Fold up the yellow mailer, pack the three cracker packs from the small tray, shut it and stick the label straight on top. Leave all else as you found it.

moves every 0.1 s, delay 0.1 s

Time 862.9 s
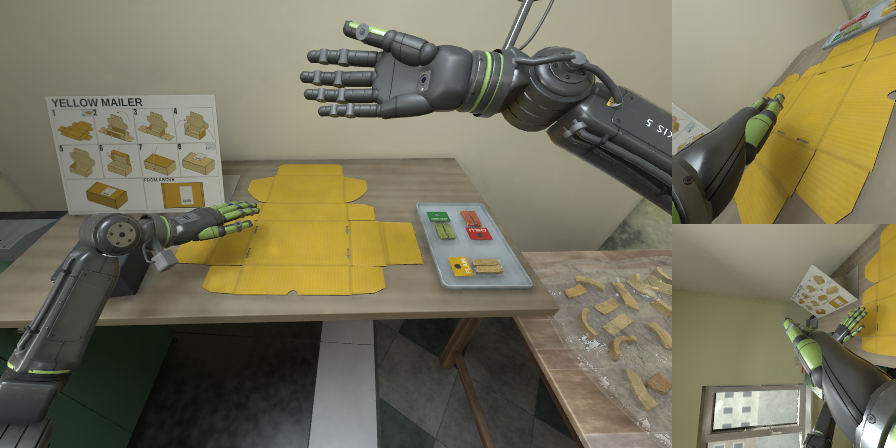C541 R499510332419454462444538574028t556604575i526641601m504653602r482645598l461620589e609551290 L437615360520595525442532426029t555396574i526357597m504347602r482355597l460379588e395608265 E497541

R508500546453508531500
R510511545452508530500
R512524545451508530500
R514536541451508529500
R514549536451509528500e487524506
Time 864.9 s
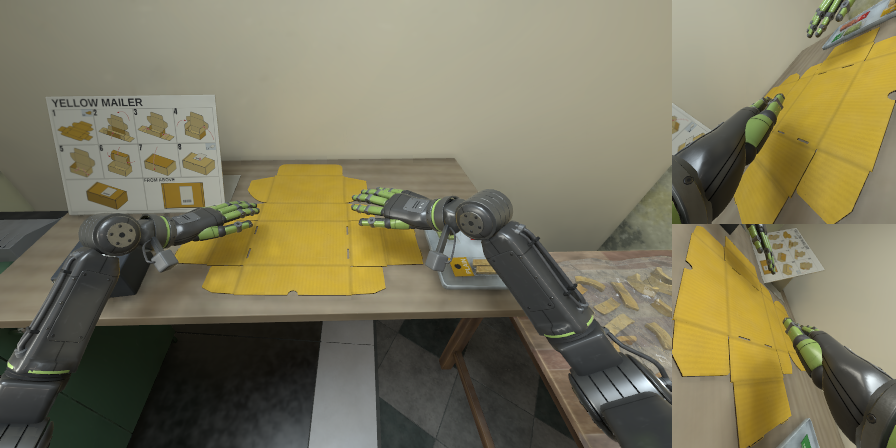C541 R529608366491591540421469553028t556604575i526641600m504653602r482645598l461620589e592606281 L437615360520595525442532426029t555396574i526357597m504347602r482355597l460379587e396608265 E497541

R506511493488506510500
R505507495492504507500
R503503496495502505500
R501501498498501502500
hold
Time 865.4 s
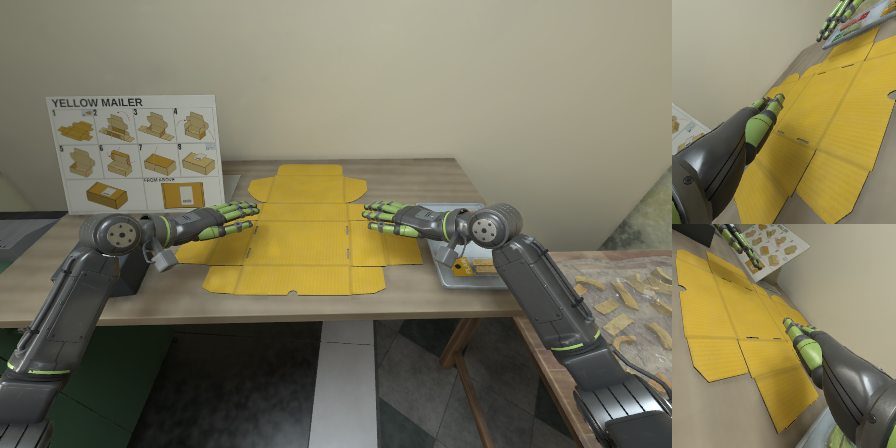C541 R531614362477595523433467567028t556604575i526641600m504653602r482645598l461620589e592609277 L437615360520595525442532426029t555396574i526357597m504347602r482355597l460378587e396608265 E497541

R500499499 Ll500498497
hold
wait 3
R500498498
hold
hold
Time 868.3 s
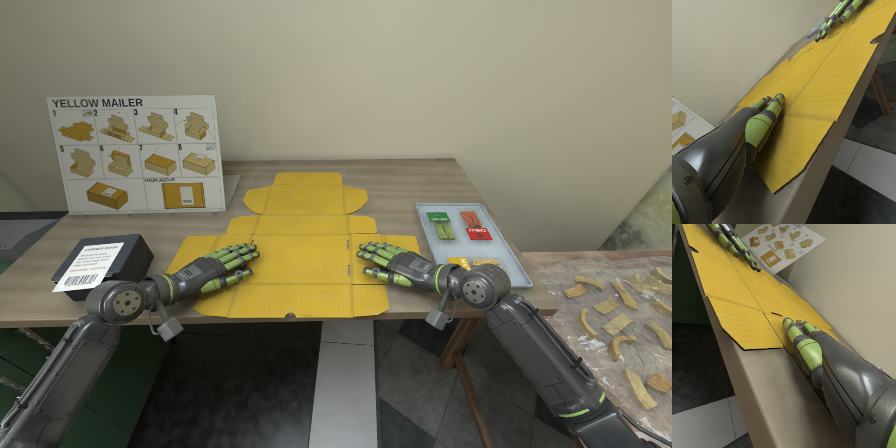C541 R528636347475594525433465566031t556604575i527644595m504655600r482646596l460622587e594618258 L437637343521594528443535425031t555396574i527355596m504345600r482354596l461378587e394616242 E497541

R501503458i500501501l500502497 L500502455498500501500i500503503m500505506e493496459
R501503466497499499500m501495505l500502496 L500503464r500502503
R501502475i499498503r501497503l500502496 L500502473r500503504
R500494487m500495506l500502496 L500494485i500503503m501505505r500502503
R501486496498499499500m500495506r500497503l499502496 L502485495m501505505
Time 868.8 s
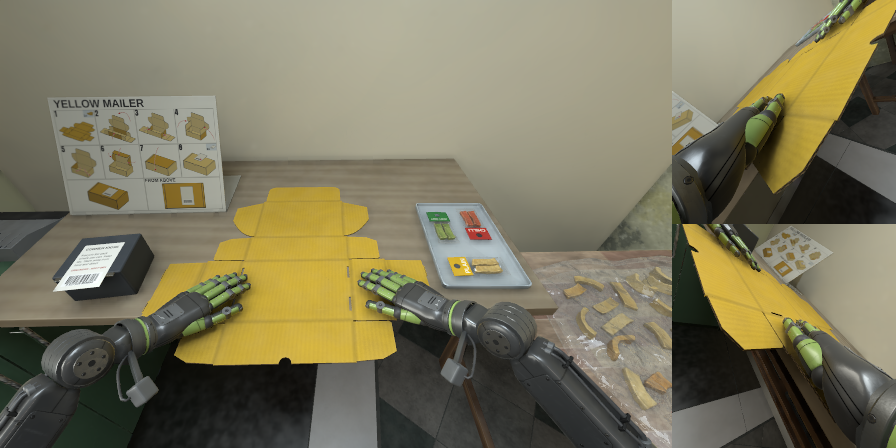C541 R528635328475594525432465565031t556604575i527645595m505654600r482645597l461622587e600617244 L437636323521594529444535425030t555396574i527357596m504346601r482355598l461378587e390614223 E497541

R507485508499497500500r500499502l500500499 L510481500498499501500i500500501
R514489516500495501500m500501499r500501499e510489514 L521483501i500498498m500499499r500499498
R523490526501493503500m500503496r500502498l500499500e512485518 L535491500501500500500m500497497r500498498l499499498
R530488535503490504500m500503496l499503496e512483523 L544497499502500498500m500496497
R534487542504489505500l499503496e506486529 L551503498503500497500l499498497
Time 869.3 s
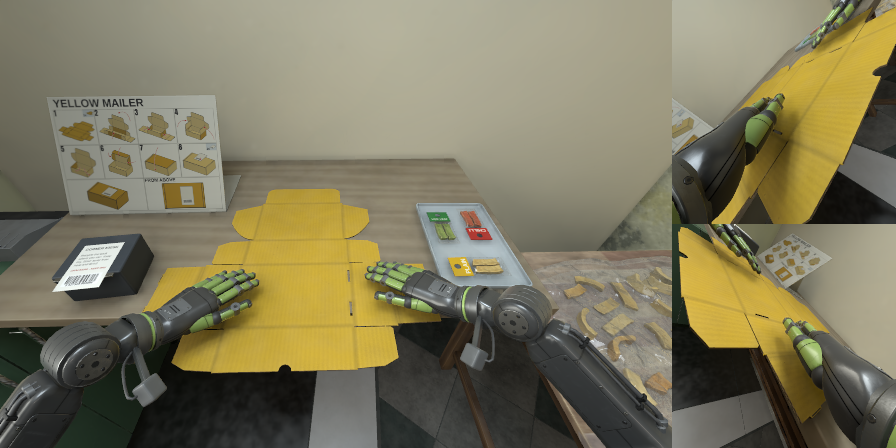C541 R533630332473594522428465560028t556604575i527643597m505651604r483644598l461619590e605612249 L445630321520594527444534424028t555396574i527357598m505349604r482356598l461378587e392616226 E497541

R531487545504488505500 L552507498504500497500r500499499l500498497
R522490550504489506500 L543507498504500498500m500500499r500499498
R513493554504490507500 L530505498503500498500m499500500
R505498552504491506500 L514502499r500499498
R501499547504492505500 Lr500499498
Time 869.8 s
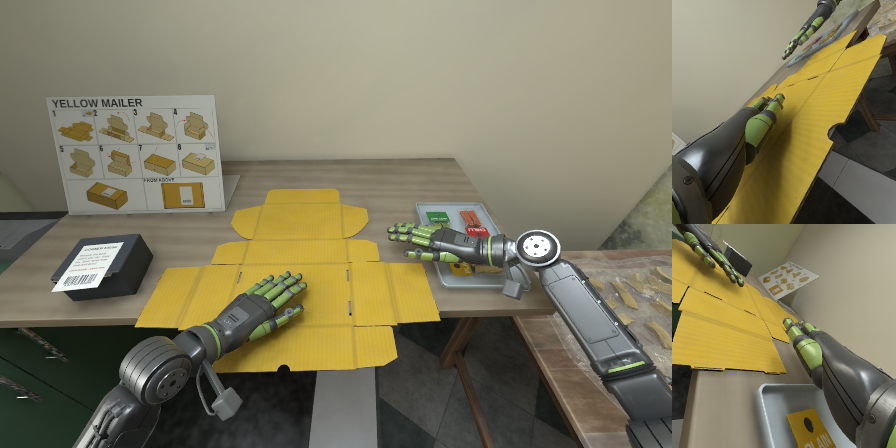C541 R546624358459589521422454542029t556604575i527643597m505653602r483645597l461620589e600608269 L469632320523591533446540426030t555396574i527357597m505346602r483356599l461379588e408627228 E497541

R499500535503495504500 L499499499m500500499
R499500524502497502500 Lm500501500
R500500511
R500499503500500500500 Lr500497497
hold
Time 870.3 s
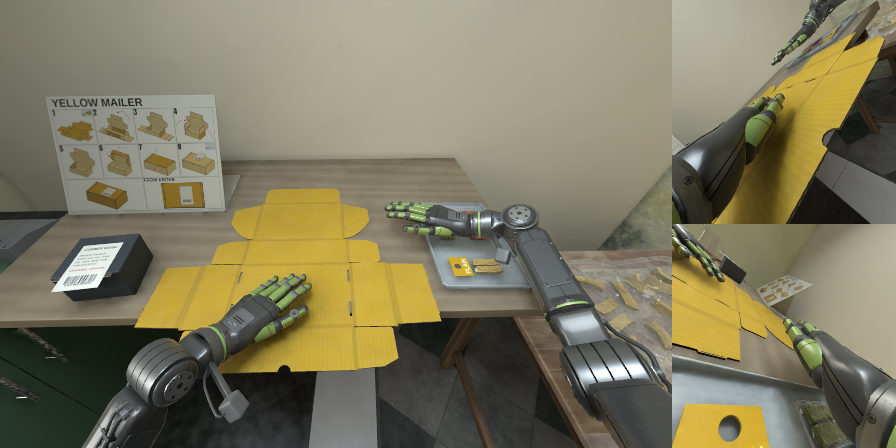C541 R547624375451585520422447532029t556604575i527643597m505653602r483645597l461620589e589602286 L470632320524591533446541426029t555396574i527357597m504347602r483357601l461379588e409627227 E497541

Lr500497496
hold
R500499499 Lr500500499
L499500499r500501501
hold
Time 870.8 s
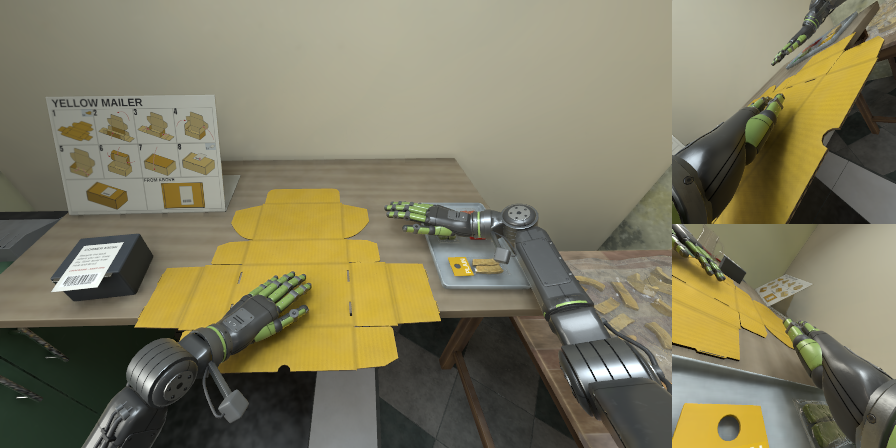C541 R547624375451585520422447532029t556604575i527643597m505653602r483645597l461620589e589602287 L470632320524591533446541426029t555396574i527357597m504347602r483354597l461379587e409627227 E497541

L499500500
hold
hold
hold
L500505499
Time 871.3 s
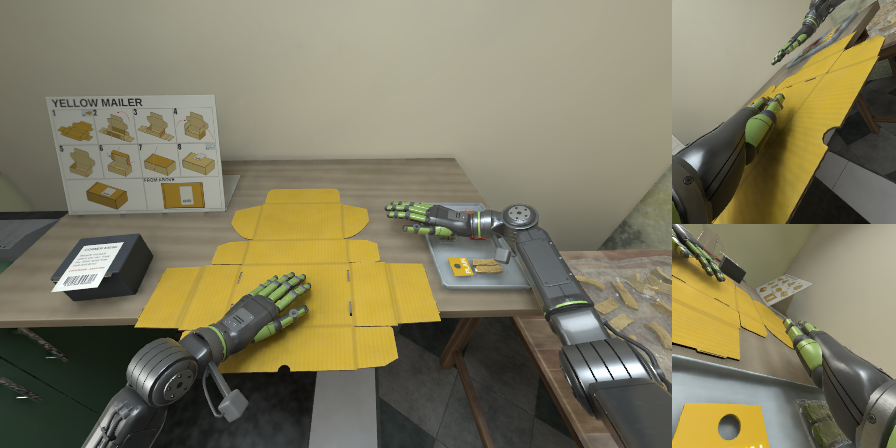C541 R547624375451585520422447533029t556604575i527643597m505653602r483645597l461620589e589602287 L470632320524591533446541426029t555396574i527357597m504347602r483355598l461379587e409627227 E497541

L501510499e504501494
L501511499500501500500e504501494
L501509499501501500500e502501495
L500507499504500500500e500500492
L500504499508500500500
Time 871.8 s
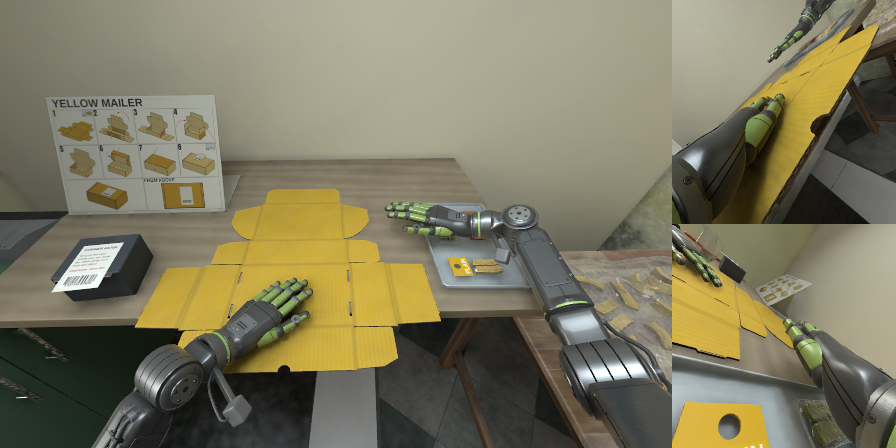C541 R547624375451585520422447533029t556604575i527643597m505653602r483645597l461620589e589602287 L470637320524591534445542427030t555396574i527357597m504347601r483355598l461378587e410628225 E497541

L500503499512500501500i500501501m501501502
L500503499515500501500t499500500i500500501m501500500
L500504501517500501500t499499500
L500504504519500501500t499499500
L500503506520500501500t500500501
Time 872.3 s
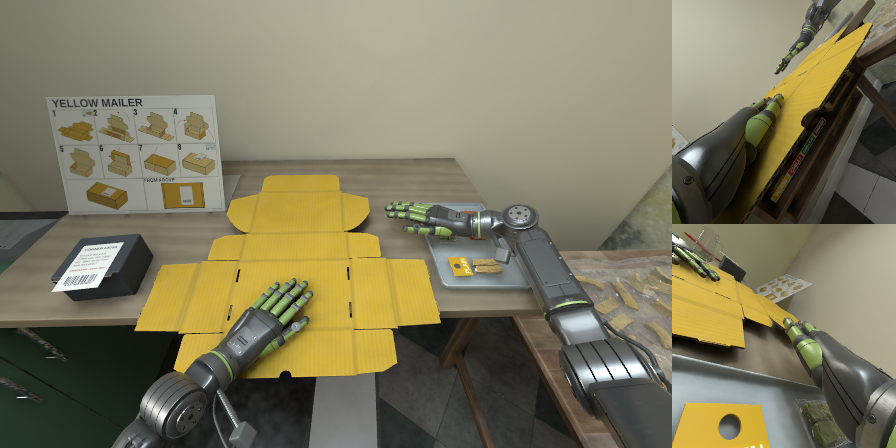C541 R547624375451585520422447533029t556604575i527643597m505653602r483645597l461620589e589602287 L471638322524580556445558440029t554395574i527356597m505347602r483355598l461378587e410627217 E497541

R498498500 L499503506519500501500t502501501i500500499
R492497506501498501500 L499502506516500500500
R484496511501497501500 L499502505513500500500i500500499
R472496511500496501500 L499502504509500501500t502501500
R463497507500496500500 L499501502506500501500i500500501
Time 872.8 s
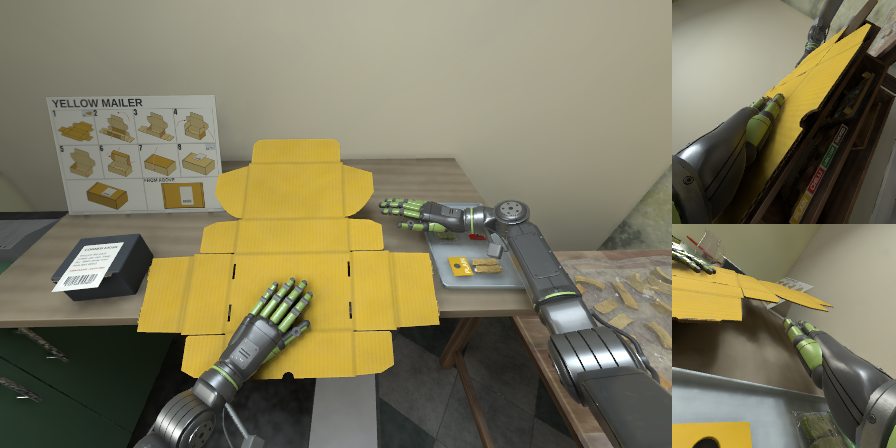C541 R542623378449584519421446530029t556604575i527643597m505653602r483645597l461620589e586601290 L471639325524560576445573459029t555396574i527356596m505347601r483355598l461378587e406625215 E497541

R454498503500496500500 Lt502501501i500501502m500501502
R450499502501496500500 Li500501501m500500501l499498497
R449499503501496500500
R451499503500496500500 Lt502501501
R461499502500497500500 L500501501t501501501
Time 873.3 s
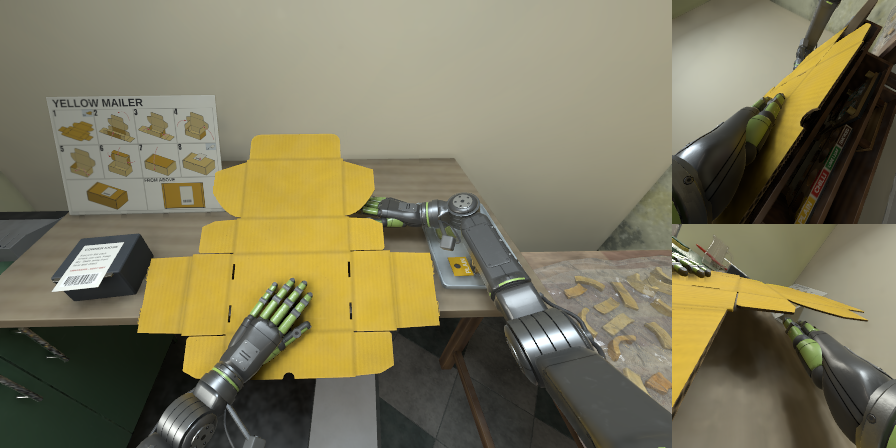C541 R517623380448584515419446523029t556604575i527643597m505653602r483645597l461620589e573600297 L471638326523558578445574462030t556396574i527357597m505346602r483355598l460378587e406624216 E497541

R473498501 Lt501501501
R487499500 Lt500501501i499500501
Lt501501501
Lt500501501
Li500500499m499500500
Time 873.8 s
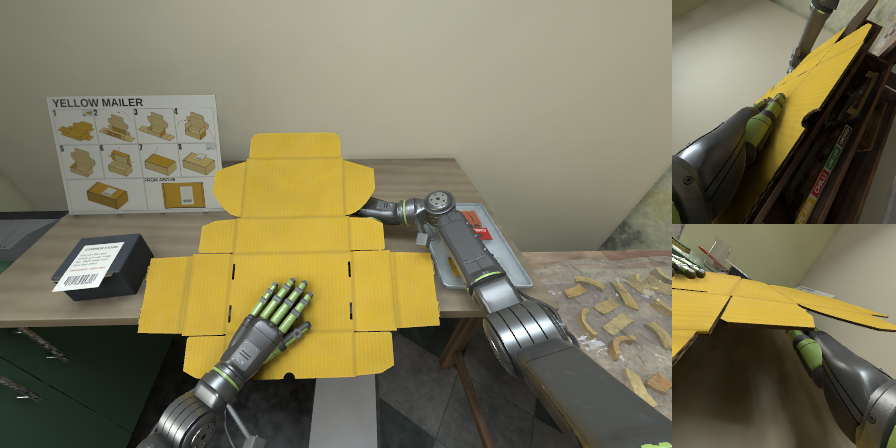C541 R507623381448584514419446522029t556604575i527643597m505653602r483645597l461620589e566600299 L471638326524558578445574462030t557396574i526356596m505346602r483355598l460378587e406624216 E497541

R501499499500499500500 Li501500500
R501498498500498500500 L500501499497500501500t500500501
R500496498500498500500 L500501498494500501500i500501500
R500495497500497500500 L500500496489500500500i500500499
R500495496500497500500 L500500495485500500500i500500499
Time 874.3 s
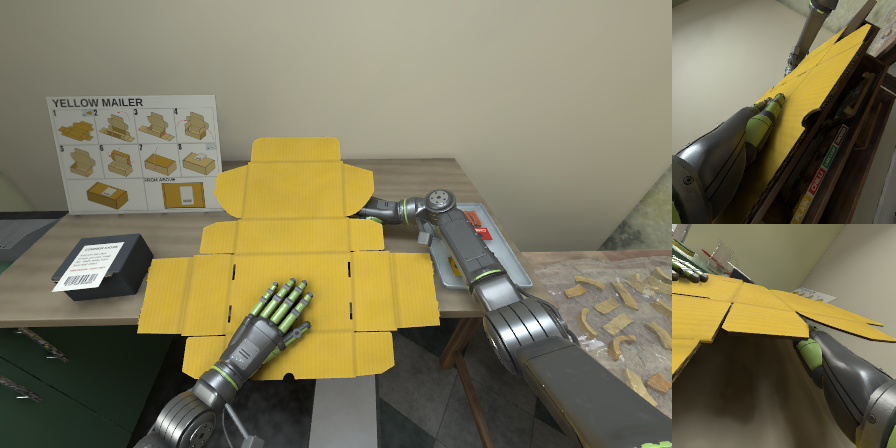C541 R507622380447584513418446520029t556604575i527643597m505653602r483645597l461620589e566599300 L471639325524562575445572458030t556396574i526357597m504346602r483355598l460378587e406624216 E497541

R500495495500497500500 L500499494483500500500
R501495495500496500500 L500499493481499500500i500500499m501501500e514507502
R501494496501496500500 L500499495479499501500t499500499i500500498l500499498e514508507
R501494497501497500500t501500499 L499499496478500501500i500500498r499502502e511507516
R500495497500498501500 L498501498476500502500t500500499i500500498m500501502
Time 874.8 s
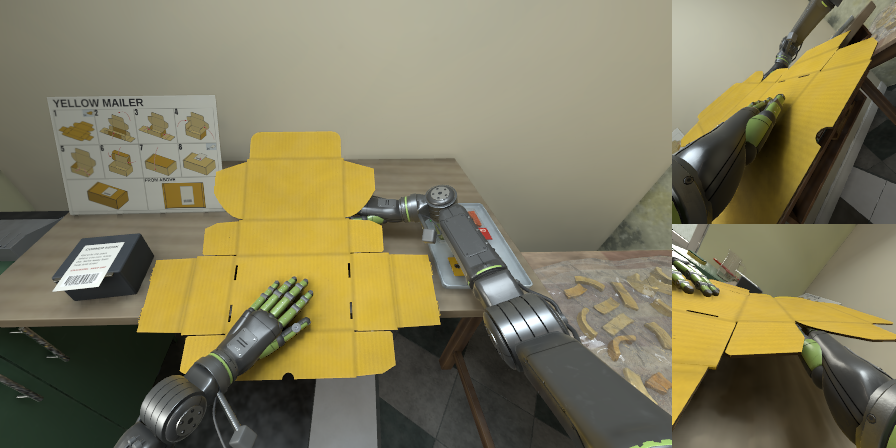C541 R508620379447584510417446515029t553604576i527643597m505653602r483645597l461620589e566597301 L471637321525581554445557439031t555396575i527357597m505345599r483353595l461377585e410626216 E497541

R500497497500497500500t504500498 L498504500474499503500i500498496m499502502r498504504l499500499
R497501491500491497500t505500497 L498506501478499505500t500499500i500498495m499503503r498504505l499504503
R494505484500485493500t506500497 L497508500482499506500i499497494m499504505r498504505l498501499
R492507478500483488500t506500496 L497508499486499506500i499497494m498504505l498503501
R492506474501483486500t506499497 L497506498488499506500i499498495r498505506l498501500
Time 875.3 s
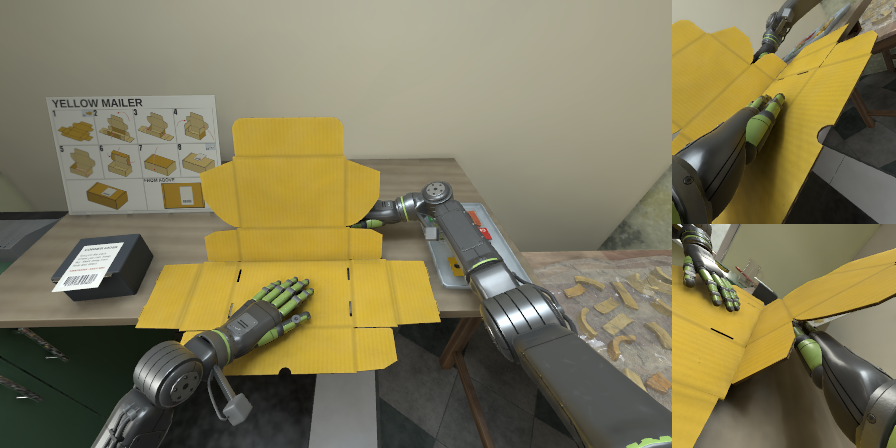C541 R506622373452588501412452502028t552605575i527643597m505653602r483645597l461620589e564595303 L470637319520593529443536426033t556396574i527354592m505343597r483352594l460377584e411628226 E497541

R495505472501486488500e505499499 Lt501501500i500501502m498505506r498506507l499500500
R499505473501490491500t508497499 Li500502504l499497497
R502507476501494494500t507497500 Lt500501500i500503505m498506508r498507508l500500501
R502507480501496496500t507497501 Lt500499500m498507509r498508509l501500501
R502505490t507497501 Li500502503m498507509r498508509l501501502
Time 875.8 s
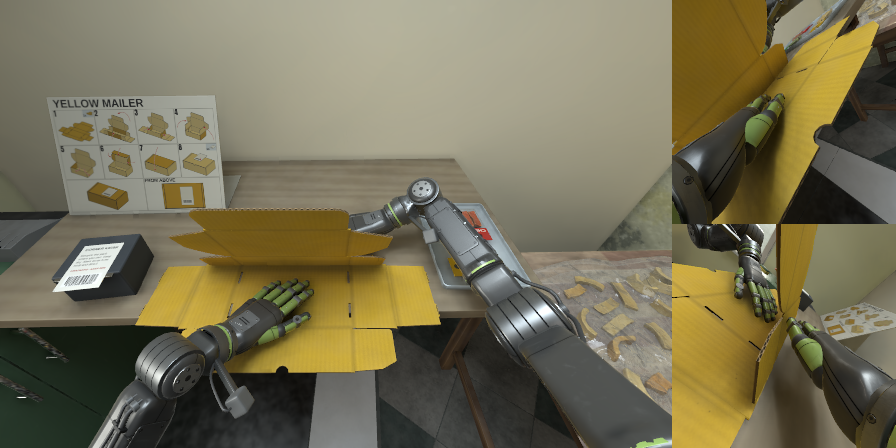C541 R506626361468595495407468485027t552606572i527643597m505653602r483645597l461620589e567596302 L470637319518595525442531424034t556397574i527354592m505343597r482353594l459377584e412628230 E497541

R500502502500500500500t508497501 Li500502504m498509511r498509510
R500499516500503502500t508496502 Lm498510512
R501498526500505504500 Li500504505m498511512r499509510
R504501531501509505500t506496502 Li500505506m498511512
R508504530501512506500t502499502 Lr499509509
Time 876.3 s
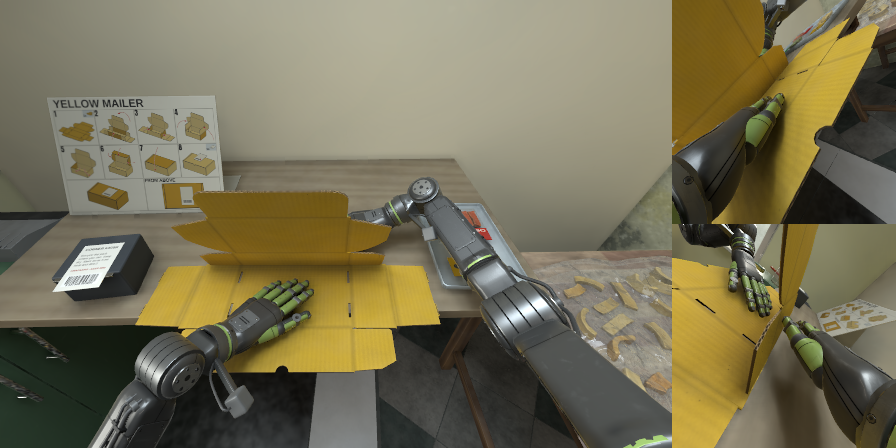C541 R506626367465594495407465490030t559603574i527643597m505653602r483645597l461620588e564594304 L470636319518595526442532425031t556396574i526355595m504345600r482355597l460377585e412628230 E497541

R515505526500514506500t500500501 L498509499494499503500m499511511r499508508
R521503520500514506500t500500501
R530499509501513503500 L498510498i501504504
R539495499501512501500t497501500
R546491493500511499500t498502499 L498510498
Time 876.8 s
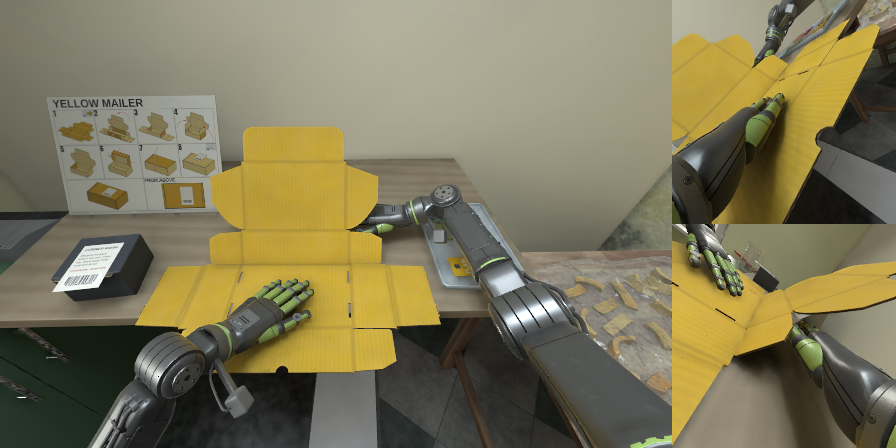C541 R517627377457590506410457512031t559602575i527643597m505653602r483645597l461620588e567594303 L470636319518595527442532425030t555396574i527356596m504346601r482356598l460377585e412628230 E497541

R549490492499512499500t497502499
R549489492500512499500e540507476 Lm498511511
R546491492500511499500t498501499
R537492493499508499500
R525495496499506499500t501500500 Lm499511511r500507507
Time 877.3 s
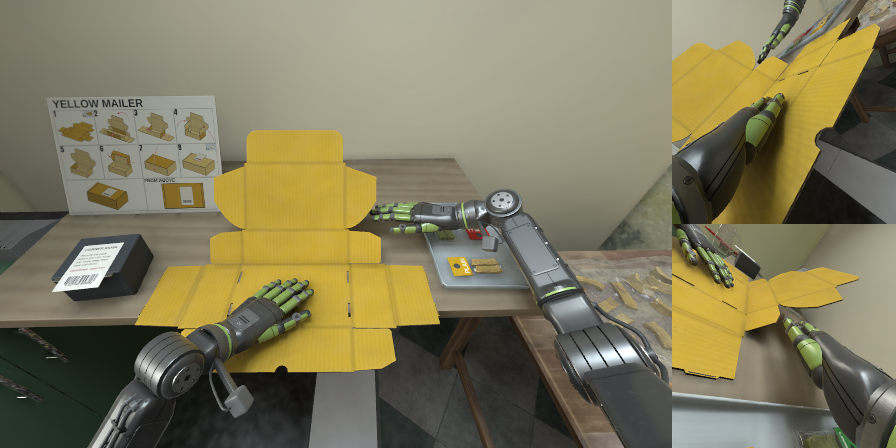C541 R542622373461591514414459530029t555604574i527643597m505653602r483645597l461621588e587599291 L469636320518595527443532425030t555396574i527356596m504346601r482356598l460377585e411628230 E497541

R512497498t501500500
Lm499512511r500506506
R499499500500500500500
Rt501499500 Lm499512512
Li500504504
Rt501497503i501496505m500492508r500498502
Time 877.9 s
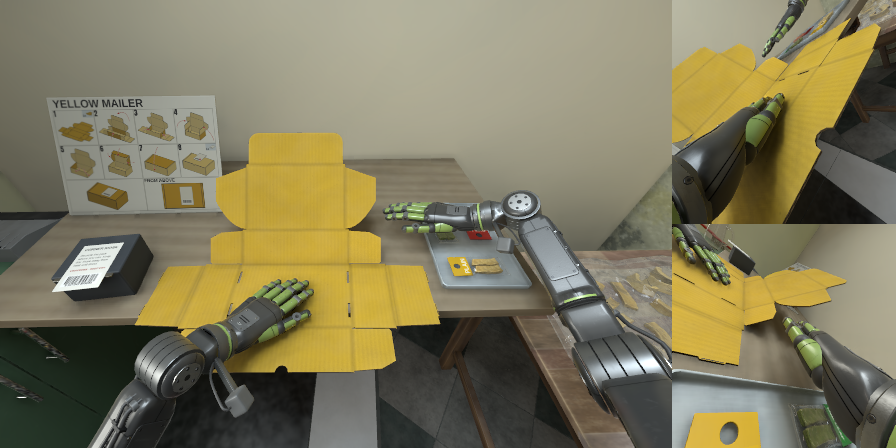C541 R548621372462591515415459534029t556604574i527643597m505653602r483645597l461621588e592599287 L470636320518595527443532425030t555396574i527356597m504346601r482356598l460377585e412628230 E497541

Rt499491511i501486514m500450525r501472519l500494505
Rt492485516i502479518m500402505r505419517l506456518
Rt482481516i502477516m501402456r507399476l515423497 Li500504505
Rt480485509m501443439r506429441l516429460 Lm499513513r500505505
Rt485493502i500490505l519468450
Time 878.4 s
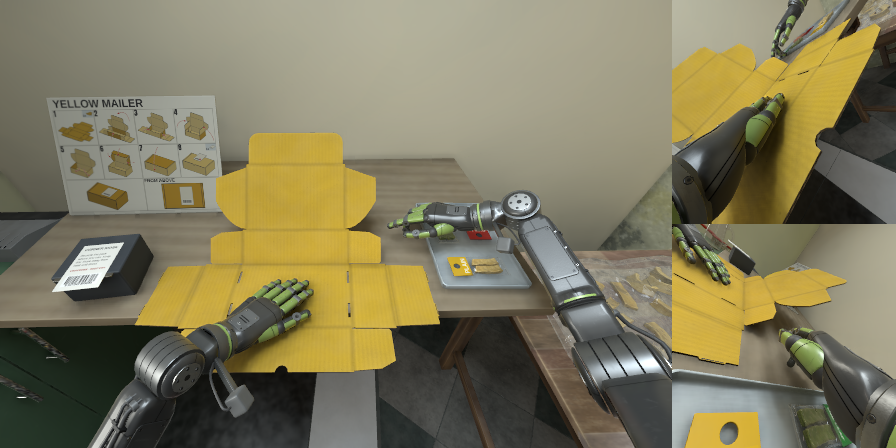C541 R548621372462591515415459534000t548589591i529622615m505553606r488562612l459569606e592599287 L470636320518595527443532425030t555396574i527357597m504346601r482356598l460377585e412628230 E497541

Ri499493503m500500487l506495472
Rt497497502m500501496l499500490
R498500499t500496502r500500498l499501497
R493503491500501499500t500497501i500499501m500500499l500501497
R487506482500503499500
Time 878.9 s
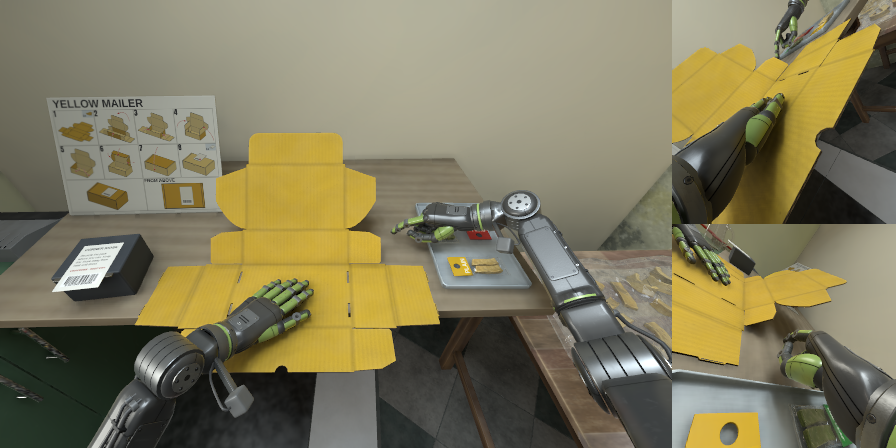C541 R547622372462591515415459534000t533580594i528610621m505541564r491537560l478537556e592600287 L470635320518595527443532425030t555396574i527357597m504346601r482356598l460377585e412628230 E497541

R482508480500502501500 Lr500504505
R479508485501501504500
R478505492502499506500 Lm499514513
R481502494503498507500 Li500504504r500504504
R486493487503499506500
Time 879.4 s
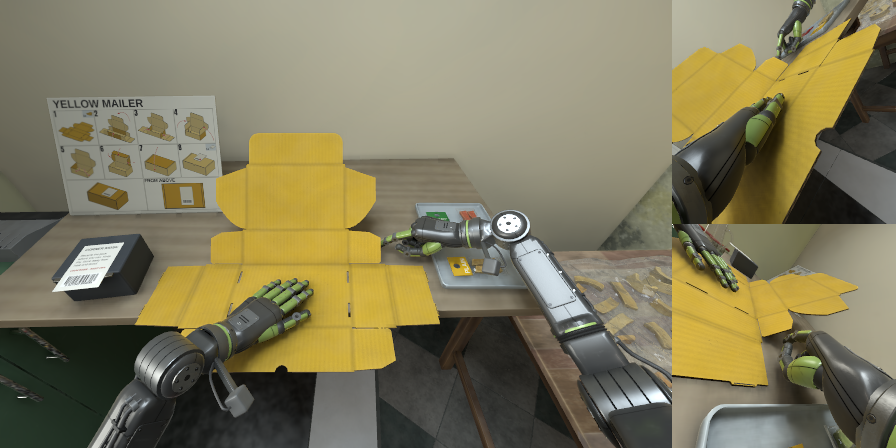C541 R538625365459589517418455535000t533578594i528610622m505540564r491537559l478538554e593607279 L469636320518595527443532425030t555396574i527356597m504346601r482355598l460377585e412628231 E497541

R490486477501501504500 Lm498514513
R488483468500504500500
R481484464498507497500
R468485469497509495500i501501499
R458489479496510494500
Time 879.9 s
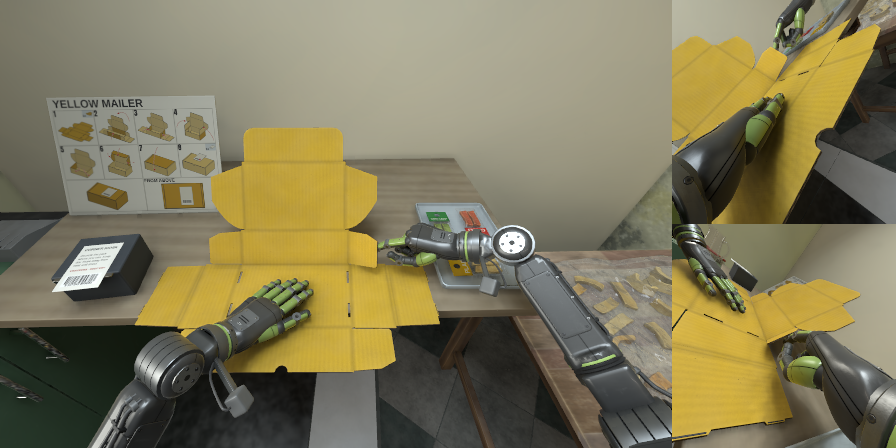C541 R531619352456587521421451538000t533578594i528609622m505540564r491537559l478538554e597610269 L469635320518595527443532425029t555396574i527357597m504346602r482356598l460377585e411628230 E497541

R454496491496511493500i502501499 Li501504504r500503503
R457503501496513494500
R467508507497511496500
R478509508498507497500 Lm499514514
R491505505499504498500
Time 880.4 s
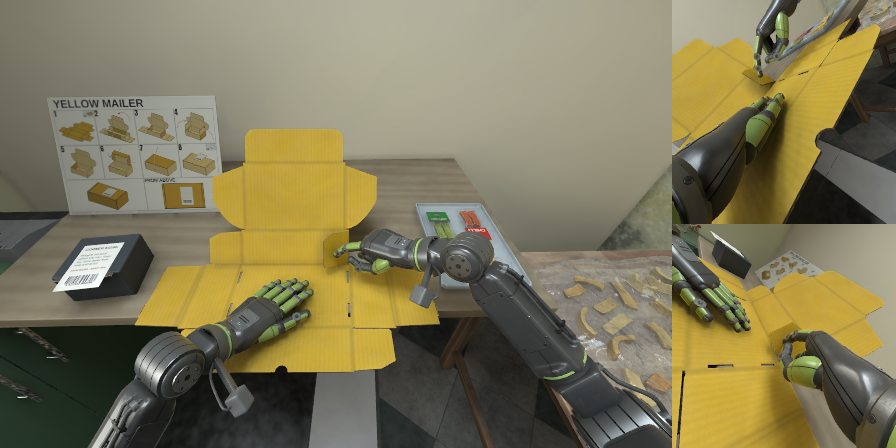C541 R511618348470592523427462557000t533578594i529609621m505540564r491537559l478538554e590613274 L470636320518595527443532425029t555396574i527357597m504346601r482356598l460377585e412628231 E497541

R504499498500502500500
R517494492501501502500 Lr500503503
R527491489502500503500i499500501 Li500504505
R533496492503500504500i499499501 Lm499514513
R533502496504500505500i499500500 L498509498
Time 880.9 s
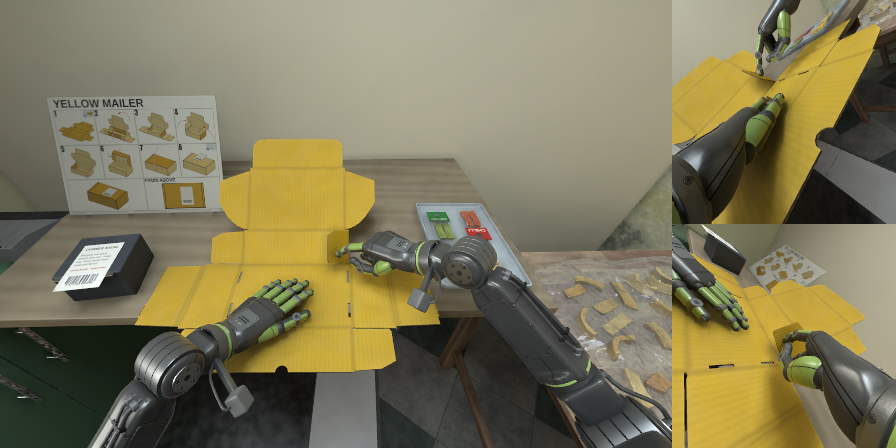C541 R515617346470592525430460559000t533578594i530610621m505540564r491537559l478538554e593613270 L470636320518595527443532425030t555396574i527357597m504346601r482355597l460377585e412628231 E497541

R526506493504500505500 L498502499r500503504
R517506485505500505500 L498493499m499515514
R505505473505500506500 L498485498r500502502
R497504464504499506500 L497481499496501502500i501500500m499511510r500499499
R493504459504499505500e507502460 L492485505497508502500i500497497m499510508r500497497
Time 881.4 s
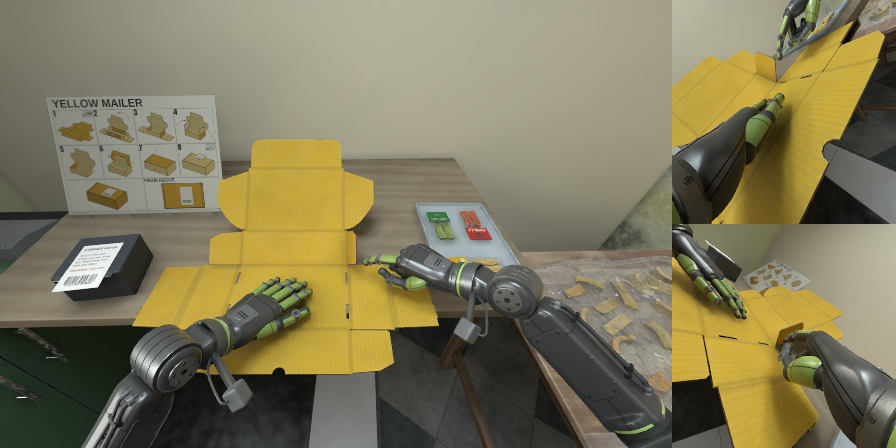C541 R526619338461586533434449555000t533578594i529610621m505540564r491537559l478538554e605611253 L469632319517596523442529423024t555396574i527360601m504354609r482358601l460377585e411628234 E497541

R493504459504499505500e505501459 L486493512498516501500i500497496m500498499r500497497e478486525
R493504459504499505500 L479497519499523500500i499498497m501488489e472481527
R492504460504499505500 L475498523500528500500m501486487e472477532
R491504461504500505500 L473497524500530500500i500499499e479476536
R489504463504500505500 L474497524500531500500e489477539
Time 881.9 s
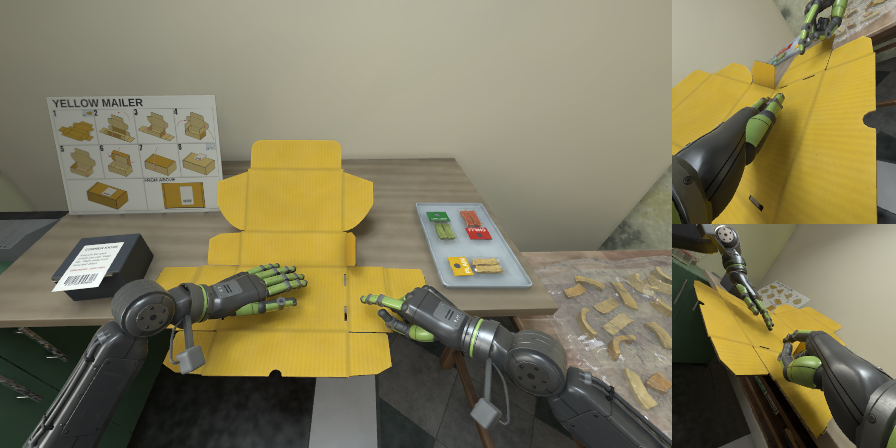C541 R522621317452579538438439549000t533578594i529610621m505540564r491537559l478538554e608610231 L461628326520597515420525445027t555396574i527357597m504350606r482355598l460377585e400620248 E497541

R486505466504501505500 L476496523500530499500
R483506469504503505500 L477497522500528500500
R479506472504504505500 L482501517500522500500
R477505476503504504500 L488506511500514500500
R476506478503505504500 L495514505500507500500m500500499
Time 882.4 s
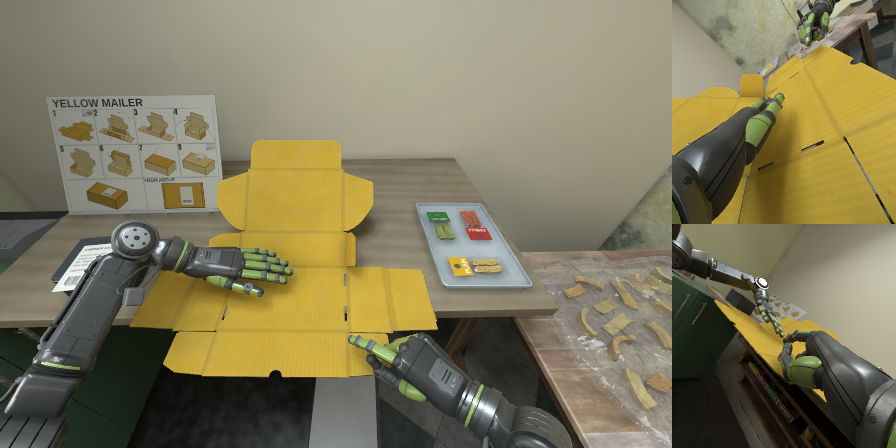C541 R514624299447571546446430546000t533578594i529610621m505540564r491537559l478538554e603611211 L449627337526597503404526491029t555396574i527357597m504347603r482355598l460377585e398609268 E497541

R476506479503505504500 L499520502
R476506479504505504500 L500521501
R476506480504505503500 L500517501
R479505482503504503500 L500511501m500500501
R483504485502503503500 Lm500504505
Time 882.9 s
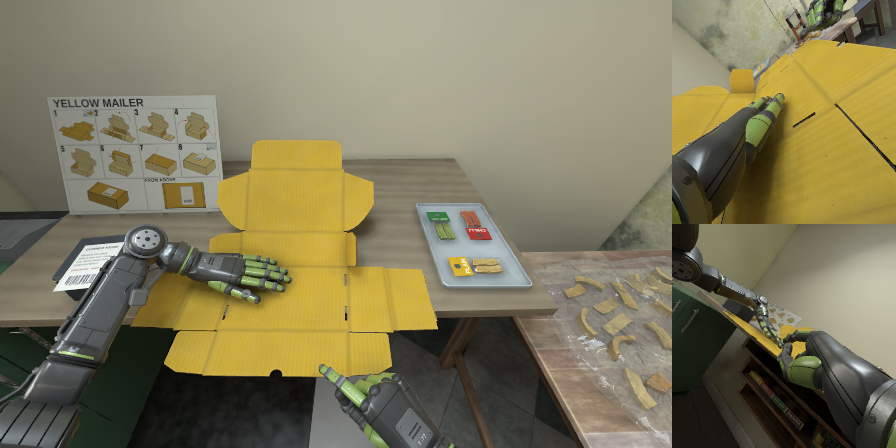C541 R501627289447564556455423546000t533578594i529610621m505540564r491537559l478538554e588613196 L448635339527596502404527497031t555396574i527355595m504344598r483353596l460377585e401609270 E497541

R490503492 Li499503504m500504506r500503503
hold
Li499504505m500505506r500504504
Lm500504505
Li499504505m500504505r499503504
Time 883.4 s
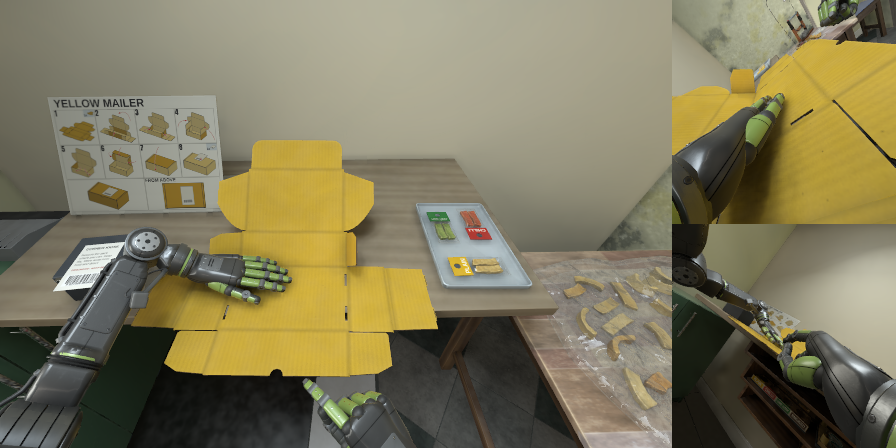C541 R496628285447561559459421545000t533578594i529610621m505540564r491537559l478538554e584613192 L448636340529596502404529498032t555396574i527354594m505343598r483353595l460377585e401610270 E497541

Li499505505m500506507
R501500502 Li499505506r499504505
R501501503 Li499506506
Li499506506m500507508r500505505
Li499506506m500508509
Li499506506m499508509
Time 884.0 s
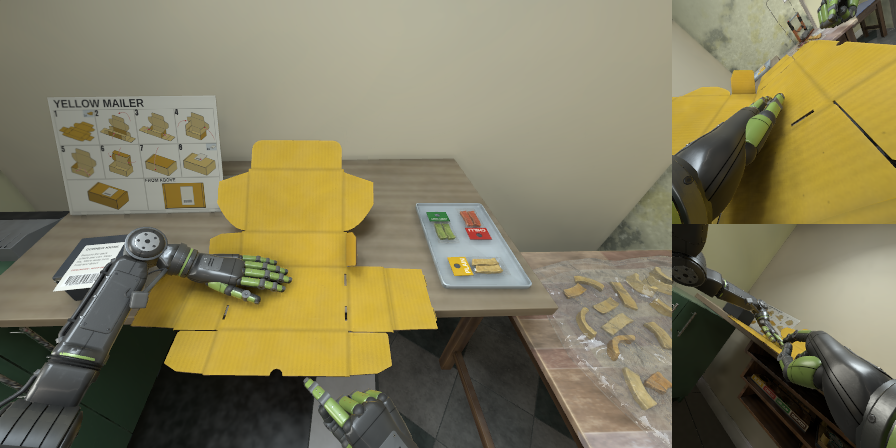C541 R496628285447561558459421545000t533578594i529610621m505540564r491537559l478538554e584613193 L448636340529596502404529498031t555396574i527356595m505344599r482354597l460377585e401610270 E497541

Li499506507m499509509r500504505
R498502501500501501500 Lr500504505
R491510499502501502500 Li499506507m500509509
R486519499504501503500 Li499505506
R486526501506501505500 Lm500509509
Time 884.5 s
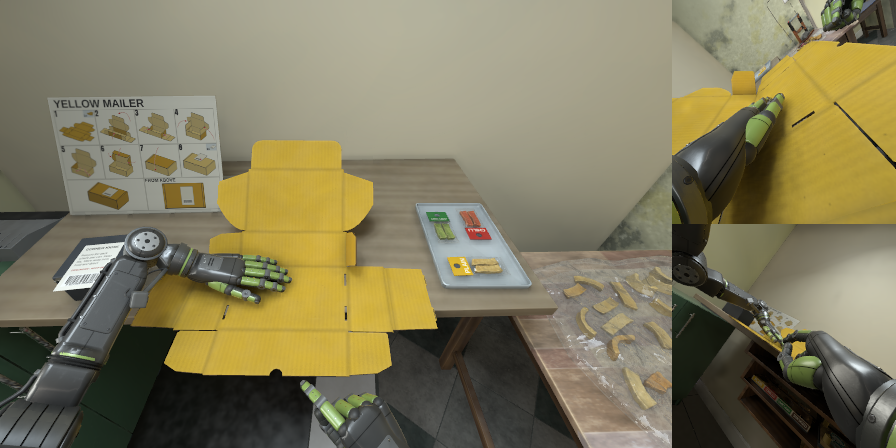C541 R494631285446559560461419544000t533578594i529610621m505540564r491537559l478538554e584614194 L448635340530595502405530498030t555396574i527357597m504346601r482355598l460377585e401610270 E497541

R487529505506500506500
R488528508506500505500 Lm500509510r500503503
R487522512505500504500
R485512517503500503500 Li499504505
R485503521
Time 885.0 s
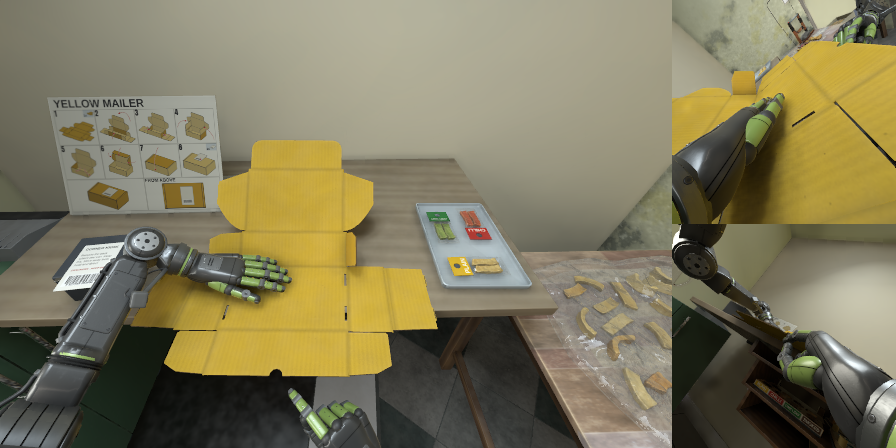C541 R487644288442547566469412535000t533578594i529610621m505540564r491537559l478538554e585622210 L448635340530595502405530498030t555396574i527357597m504346601r482356598l460377585e401610270 E497541

R485499522 Li499506506m500510510
R488496519 Li499508508
R492488512 Li499507507
R497480506 Li499504503
R500474504499500499500 Lm499510510
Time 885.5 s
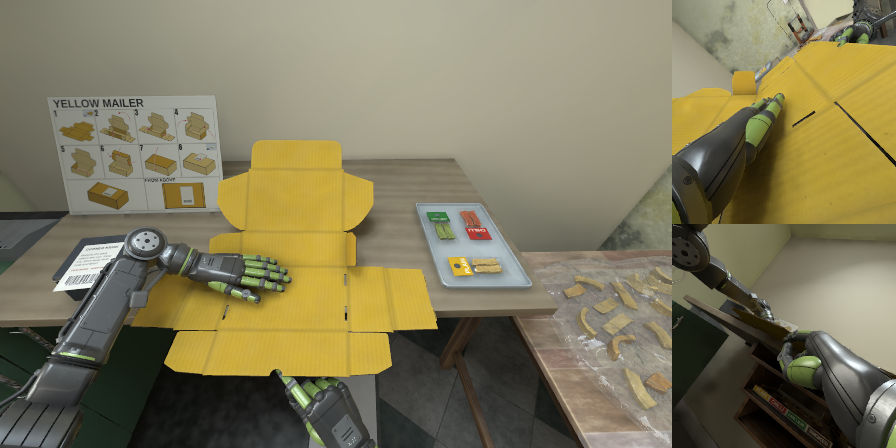C541 R480641297442547566469412535000t533578594i529610621m505540564r491537559l478538554e577627215 L448635340530595502405530498029t555396574i527357598m505346602r482356598l460377585e401610270 E497541

R501469507498500498500 Lr499502502
R501466512496500497500 Li499505505
R502468518495500496500 Li500505506m500511511
R503472525494500495500i499503499 Li500505506
R504477531492500494500e445506499 Lt501501502m501512512r501501501
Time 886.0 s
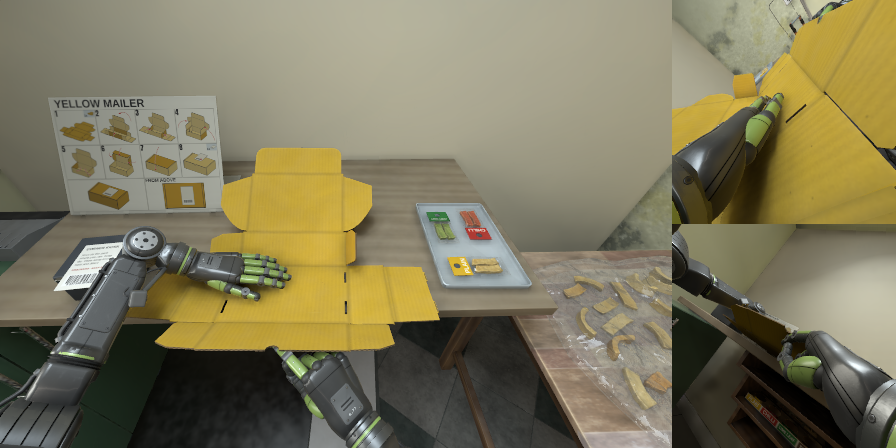C541 R481626302445554563463416540000t533578594i530606623m505540564r491537559l478538554e567627207 L448634340531595502405531497030t555395573i525355594m503345600r481357599l460377585e401610271 E497541

R505483536489500491500e440508513 Li502506507
R505492537486500489500e450510529 Lt502502503m503512512
R505501533486501489500i495509497e468510537 Lt502502502i504506508
R505506525489502492500i494510497e485507532 Lt502502501i504507508m505513513r502501501
R503503511495502497500i496509497e499503515 Lt501500500i503506506m506512512
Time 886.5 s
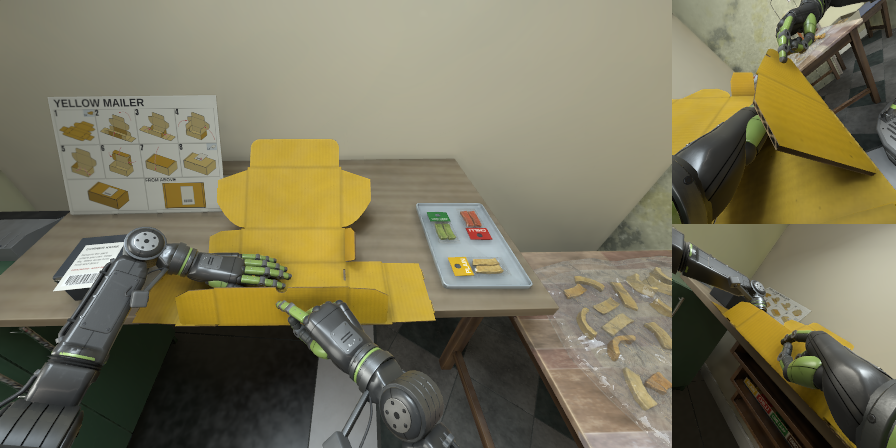C541 R484622317455574550450433554000t533578594i531608622m505540564r491537559l478538554e545632216 L448635340530595502405530496030t556397575i526357597m500346601r481356598l460377585e402610270 E497541

R501498496501502502500i495506498e512500496 Lt500499499i503505505m506512512r502501502
R499496480507502506500e527497480 Lt499499499i503505505m507512512
R498497470509501508500i497501500e535493471 Lm507512512r501501501
R498501467507500507500e529489468 Lm507512512r501501501
R501505469503499504500i499499501e523488471 Lt501500500m507512512
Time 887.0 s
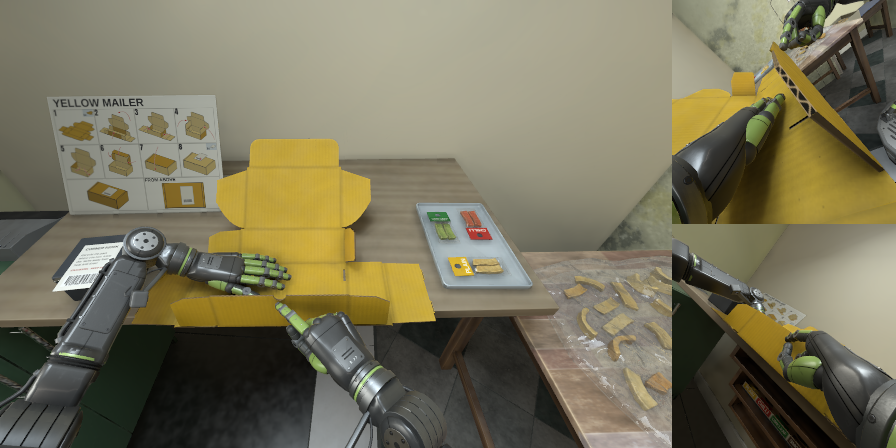C541 R483621310451567556455425549000t533578594i527616619m505540564r491537559l478538554e554631213 L448635340530595502405530496029t556396575i528357598m503347602r483356598l460377585e401610270 E497541

R507507473500497500500e527491483 Lt501500500
R515506479497492497500i502497501e542494501 Li500504504r499501501
R528503488495485494500i503495501e567493529 Lt499500500m506512511
R539500494494480492500e586484551
R545499498493478491500e587471555 Li499503504m506512511r498500500
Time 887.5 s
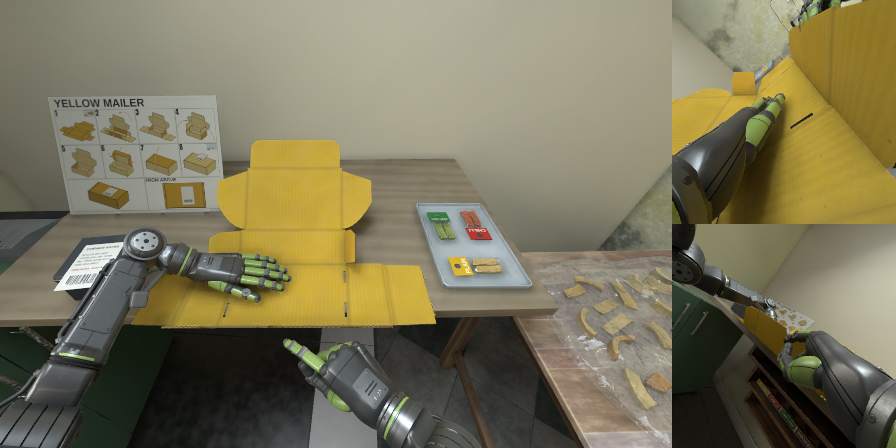C541 R491623298446570546445429544000t533578594i528611621m505540564r491537559l478538554e576627211 L448635340530595502405530496029t556396574i529357598m504347602r484356598l460377585e401610270 E497541

R547500500493479490500e576459547 Li498503504
R548500504494483492500e566449536
R549501507495488494500e553448523 Li498503503
R550502510497491495500e535458507 Li497503503
R548503511498493496500e520471498
